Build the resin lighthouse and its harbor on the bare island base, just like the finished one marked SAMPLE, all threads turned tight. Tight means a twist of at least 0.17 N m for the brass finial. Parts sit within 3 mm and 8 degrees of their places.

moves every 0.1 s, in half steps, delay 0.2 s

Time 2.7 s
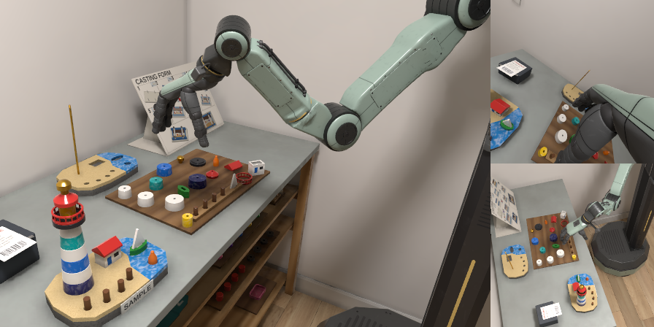C526 R469592474500600500415500553116t519487648i527625649m505626650r484626645e562586485

hold
Rm500498500
Ri497500500m500477498r500488501
Ri495500500m501448482r500451492
Ri493500499m502436455r502430465
Rm502454450r503441438
Rm502481465r503473445
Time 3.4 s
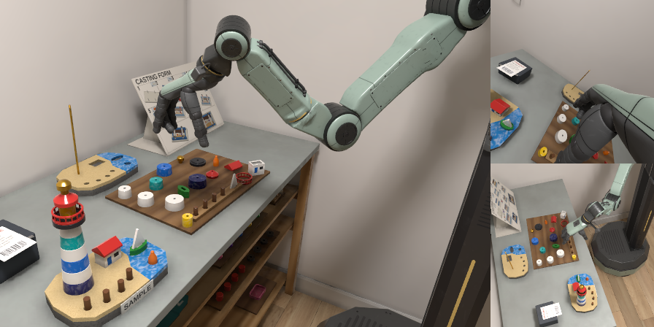C526 R469592474500600500415500553099t519487648i523624649m506584639r483591643e562586485

Rr501495471
Rm500499493r500500491
Rm500500494
Rm500500496r500500499 B500500502
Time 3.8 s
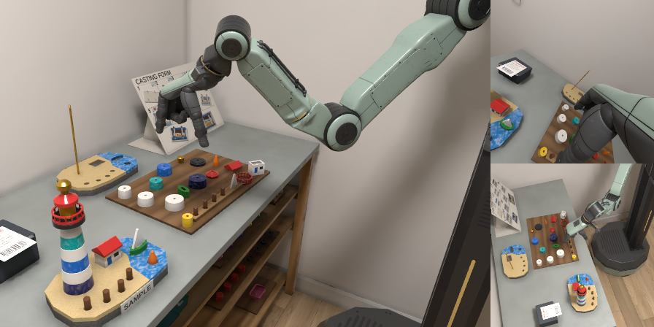C526 R469592474500600500415500553081t520487647i520621650m508553594r486548581e562586485

B500500507
B500500515
B500500523
R501500497 B500500530
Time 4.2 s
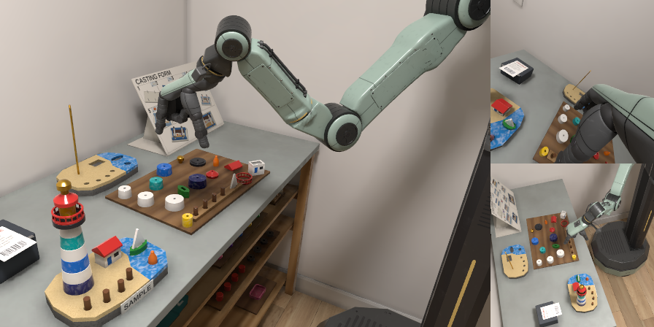C526 R470592471500600500414500551081t520487647i520621650m508553590r486548580e563586483

B500500537
R501500497 B500500543
B500500548
B500500552
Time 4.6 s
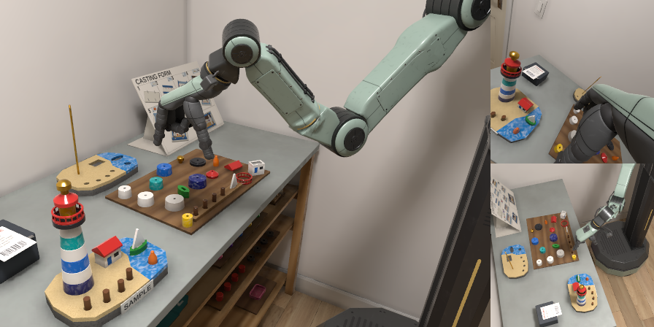C526 R473592454500600500410500543081t520487647i520621650m508553590r486548580e564586477

B500500557
B500500560
B500500563
B500500565
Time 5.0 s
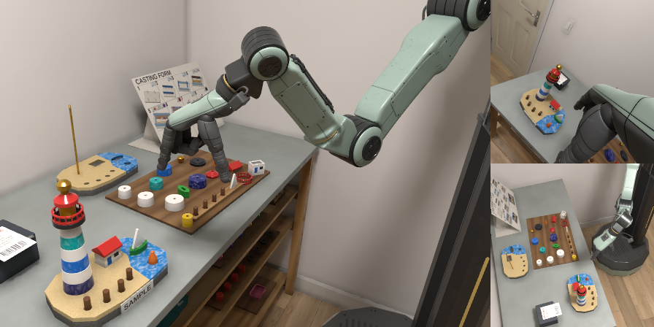C526 R483592425500600500404500527081t520487647i520621650m508553590r487548580e569586464

R502500499 B500500566
B500500566
B500500565
B500500563
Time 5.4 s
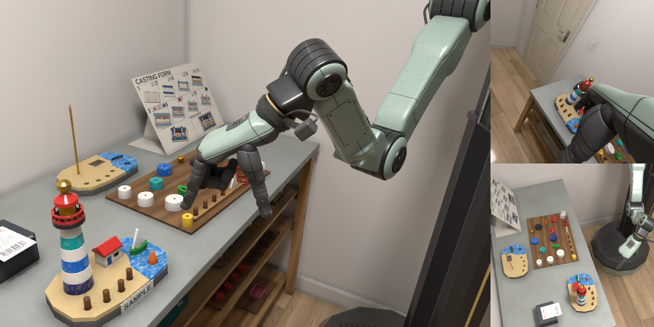C526 R502592394500600500400500507081t520487647i520621650m508553590r486548580e577586449

B500500561
B500500557
B500500553
R498498501 B500500549
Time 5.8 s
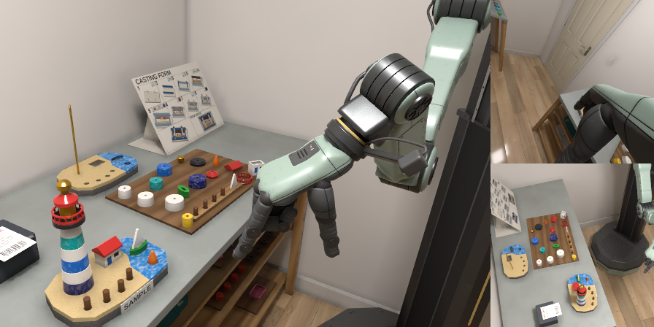C526 R525592367500600500401500488081t520487647i520621650m508553590r487548580e588586436

B500500544
B500500538
B500500530
R499500503 B500500524
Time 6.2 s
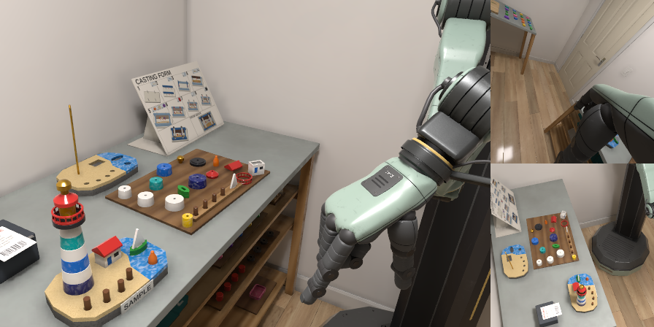C526 R545592351500600500404500473081t520487647i520621650m508553590r487548580e599586428

B500500517
R496500502 B500500509
B501500503
B507500503
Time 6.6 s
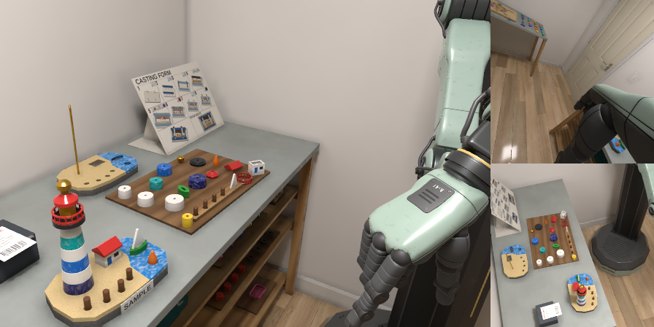C526 R555592345500600500406500467081t520487647i520621650m508553590r487548580e604586424

B516500506
B526500510
B534500514
B541501518
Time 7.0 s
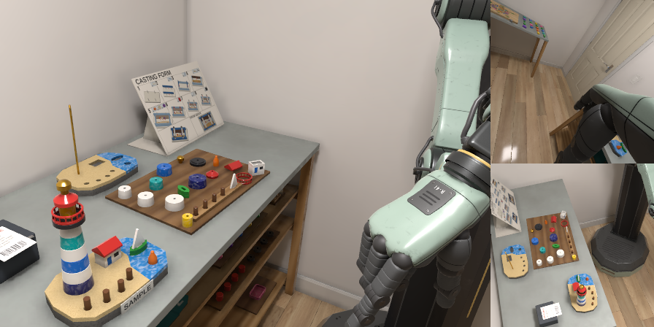C526 R553591342500600500406500465081t520487647i520621650m508553590r487548580e602586423

B548501521
R502500499 B553501521
B556501522
B558501524
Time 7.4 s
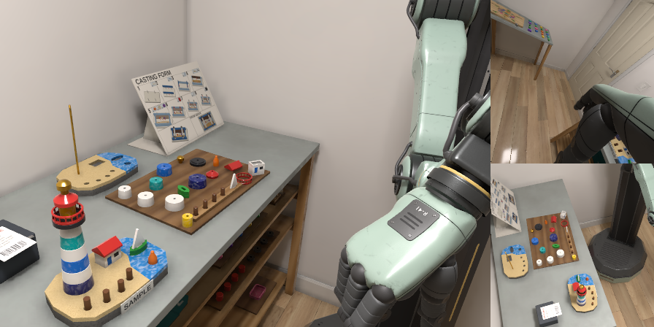C526 R544592330500600500408500460081t520487647i520621650m508553590r486548580e590586414

B559501524
B558501524
B556501523
B552501522
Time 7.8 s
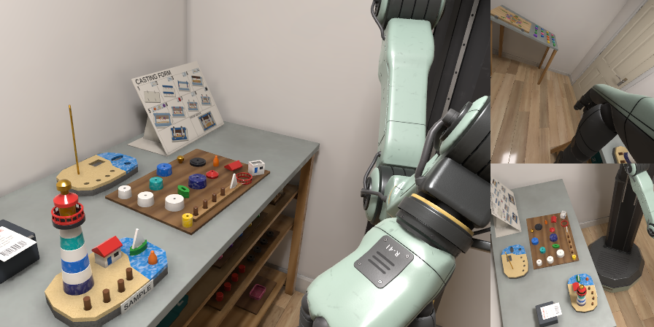C526 R532592313500600500411500454081t520487647i520621650m508553590r486548580e572586400

B547501520
B540501516
B532501512
B524501509
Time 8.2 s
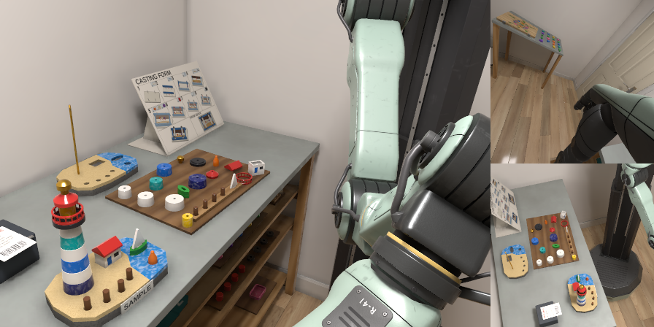C526 R523592298500600500415500448081t520487647i520621650m508553590r486548580e557586387

R502498504 B515500505
hold
hold
hold
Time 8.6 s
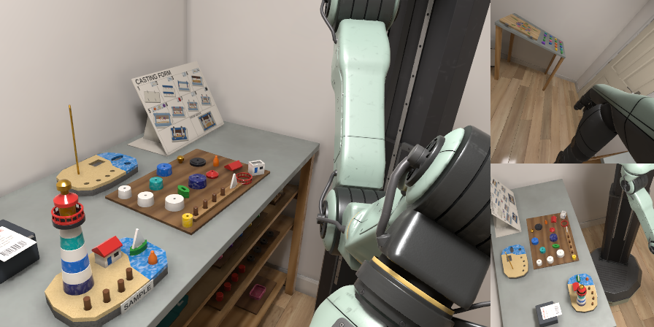C526 R519592291500600500416500446081t520487647i520621650m508553590r487548580e550586380

hold
hold
hold
hold
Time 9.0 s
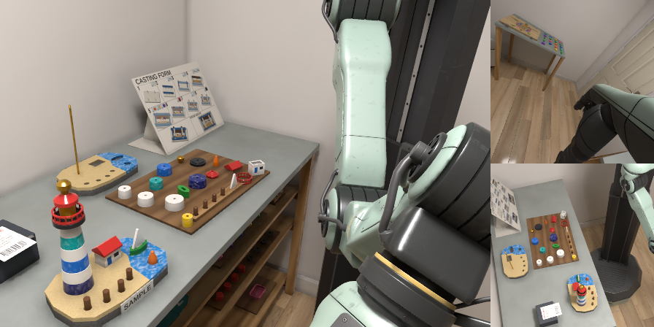C526 R520592292500600500416500446081t520487647i520621650m508553590r487548580e550586380

hold
R492506520t500502500i500499500
R479514539497502499500t500505501i500496500
R466522558t500508501i500493500
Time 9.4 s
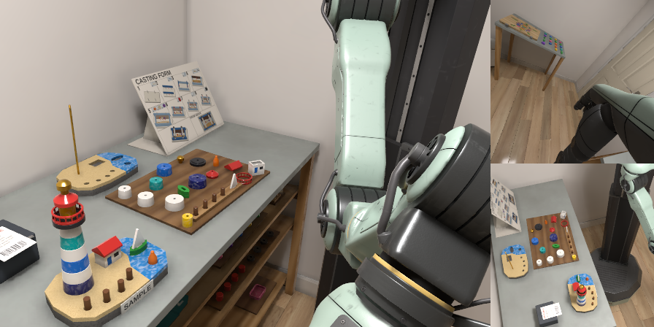C526 R519592293500600500416500446080t520488648i520619650m508553590r486548580e549587382

R459526577497502499500t500509501i500494499
R457528587498502496500t500510500
R455528588498504496500t500510500i500495499
R454530589499504498500t500511500i500493500
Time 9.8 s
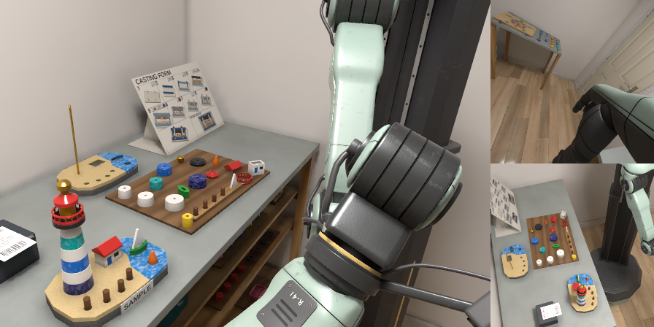C526 R512597307501600498415499447066t520497649i520610651m508553590r487548580e547594391

R454530590499504498500t500511500i500491500
R457526591499504498500t500511500i500490500
R457524591499502498500t500510500i500489500
R457524591499502498500t500510500i500489500
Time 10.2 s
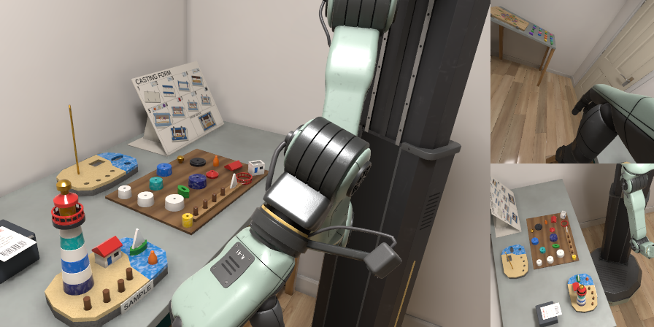C526 R502604326503600495414500449048t520510649i520601650m508553590r487548580e543604407

R458524593498504496500t500509500i500489500
R460522592499504498500t500509500i500495500
R460522592499504498500t500503500i500496500
R460522592499506498500t500503500
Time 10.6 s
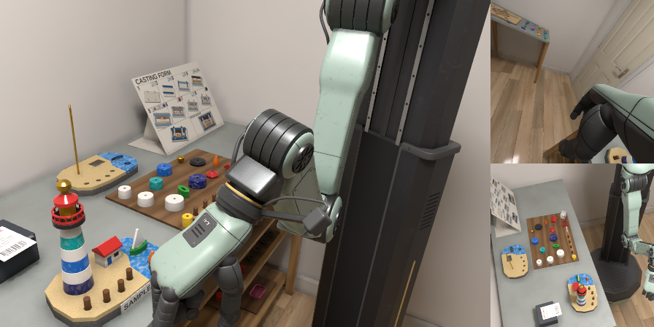C526 R492609350505600493413501451027t520524649i520587650m508553590r486548580e543611427

R461522594499506498500i500495499
R461520594499504498500t500508498i500490498m500500497r500501498
R462520593499504498500t500501500i499500500m500499500r500501500
R465518594499504498500m500500501r500500501
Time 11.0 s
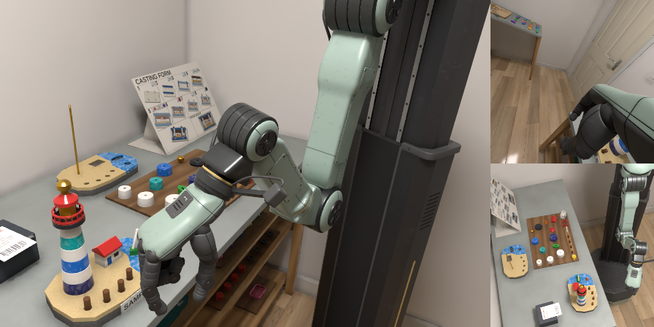C526 R483614371507599491411502454021t520528648i520582649m508553589r486548579e547614441

R466518596499504498500
R468518595497506499500
R471516593498506501500
R473514593500506500500
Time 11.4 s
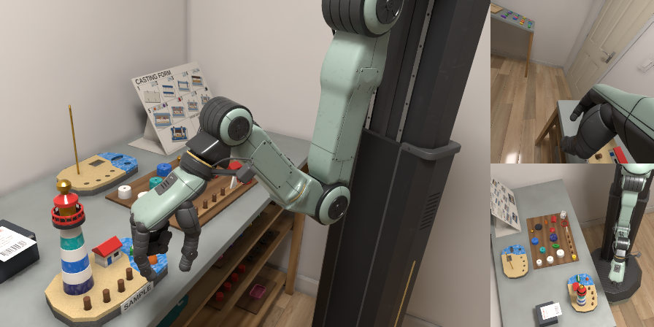C526 R475618392508599488410502457022t520527649i520585650m508552590r486548580e554615450

R477512591500506500500
R481512591500506500500
R484510592500506500500
R487510593500506500500
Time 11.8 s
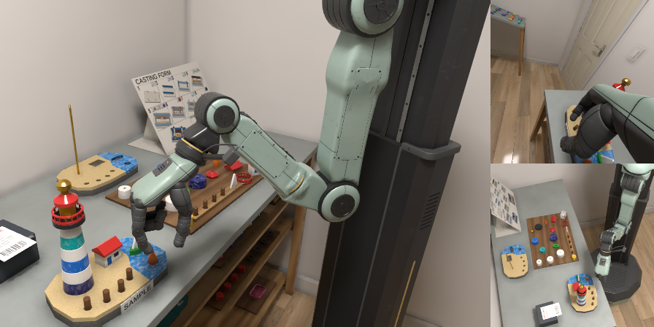C526 R470621410508599487408502461023t520527649i520585650m508552590r486548580e558615452

R491510593500506500500
R495510593500506500500
R498510594500508500500
R501510595500508500500
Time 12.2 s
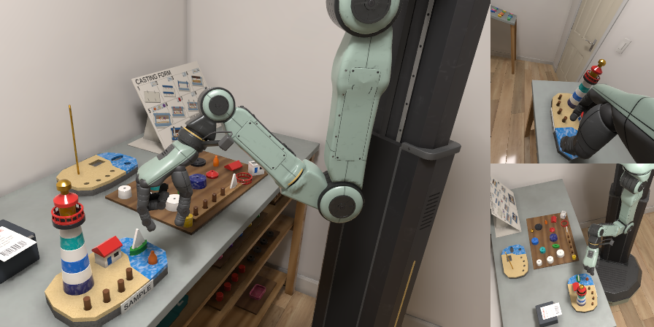C526 R468623431507599485406501465023t520527649i520585650m508552590r486548580e561615451

R505512595498508501500
R508516596499510503500
R511518599501510502500
R516520599501510502500
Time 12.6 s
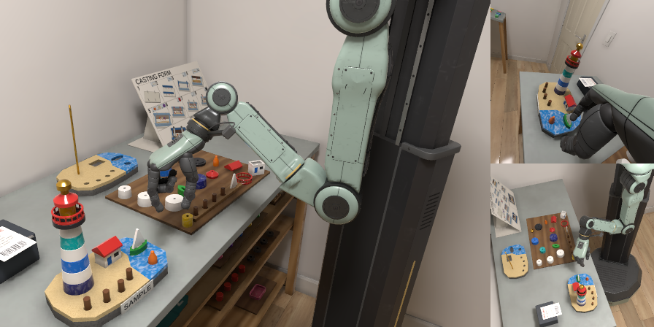C526 R469625452504598482404499471023t520527649i520585650m508552590r486548580e562615450

R518524598499510503500
R520528597501510502500
R521532594501510502500
R521534585501510502500
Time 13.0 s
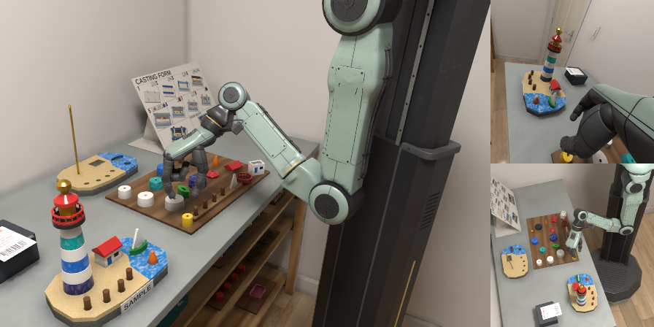C526 R472630474500598480402496478023t520527649i520585650m508552590r486548580e560615449

R517534567500508500500
R512532549500506500500
R507528530
R503524512
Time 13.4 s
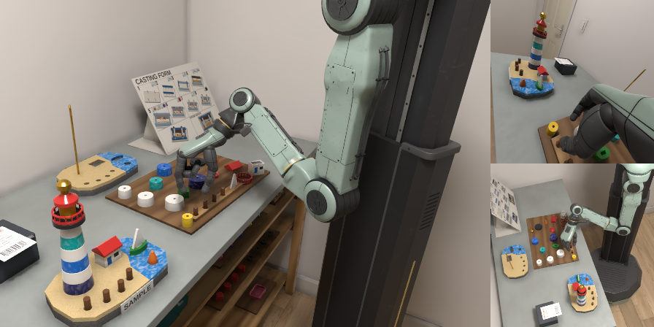C526 R476637491497598479401494485023t520527649i520585650m508552590r486548580e557615450

R501514502
hold
hold
hold
